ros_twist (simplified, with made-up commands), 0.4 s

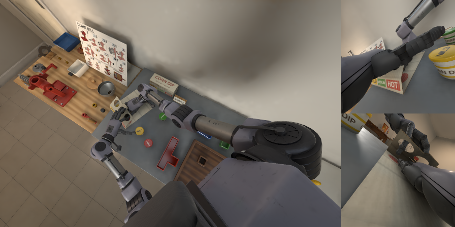R 582 2 789, 10 39 -92, 15 90 40, 29, tips 55 104 74, 30 143 97, 5 153 103, -20 145 97, -44 122 85. L 522 72 862, 19 -49 -85, -57 65 -50, 58, tips 122 -26 45, 22 -65 126, 5 -135 115, -19 -134 108, -43 -116 93. Base. Camera 200 -34 1585, 24 -20 -95, -65 -76 0

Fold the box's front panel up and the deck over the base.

right_twist: {linear: {x: 0.000, y: 0.000, z: 0.000}, angular: {x: 0.00, y: 0.00, z: 0.00}}
right_gripper: {position: 0.015}
right_thumb: {thumb_x: 0.000, thumb_y: 0.000, thumb_z: 0.000}
right_index: {index_x: 0.000, index_y: 0.000, index_z: 0.000}
right_middle: {middle_x: 0.000, middle_y: 0.006, middle_z: -0.004}
right_ring: {ring_x: 0.000, ring_y: 0.000, ring_z: 0.000}
right_little: {little_x: 0.000, little_y: 0.000, little_z: 0.000}
left_twist: {linear: {x: 0.006, y: 0.040, z: -0.018}, angular: {x: -0.07, y: -0.06, z: -0.37}}
left_gripper: {position: 0.046}
left_thumb: {thumb_x: 0.000, thumb_y: 0.000, thumb_z: 0.000}
left_index: {index_x: 0.001, index_y: 0.004, index_z: -0.004}
left_middle: {middle_x: 0.000, middle_y: 0.000, middle_z: 0.000}
left_ring: {ring_x: 0.000, ring_y: 0.000, ring_z: 0.000}
left_little: {little_x: 0.000, little_y: 0.000, little_z: 0.000}
cmd_vel: {linear: {x: 0.000, y: 0.000}, angular: {z: 0.000}}
